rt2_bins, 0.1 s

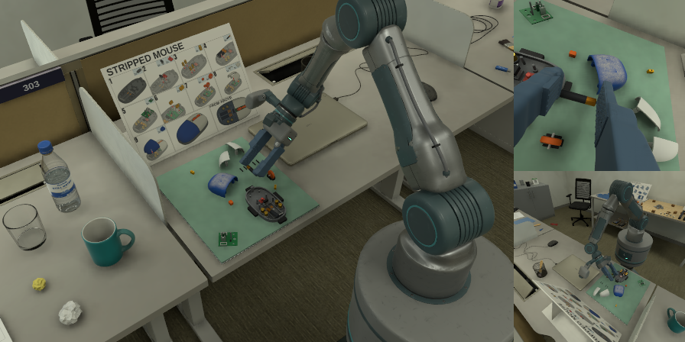R 562 104 69, 3 77 -64, 100 0 5, 43. Base. Camera -283 645 981, 60 -41 -69, -58 -81 -3

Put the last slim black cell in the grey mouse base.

0 111 130 130 127 130 128 142 128 128 128
